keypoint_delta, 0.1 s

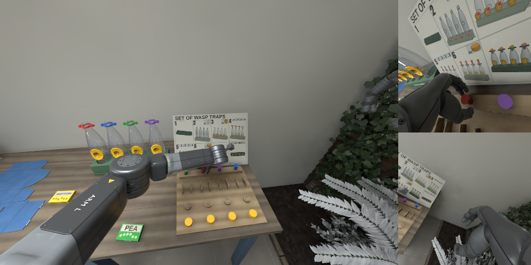R 438 163 295, 0 100 0, 9 0 100, 52, tips 15 13 124, 24 80 125, 7 80 125, -10 40 66, -21 39 59. L 19 588 475, 0 100 0, 61 0 -79, 37, tips 15 -21 125, 23 -73 126, 6 -73 125, -10 -40 66, -21 -39 60. Base. Head 0 36. Camera 644, 0 59 81, 100 0 0

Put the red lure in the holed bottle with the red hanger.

R500500500500500505499500496t500500500i500500500m500500500r500500500l500500499 L500500500487500516512500484t500491500i500509500m500509500r500500500l500499499 B500500500 E501500
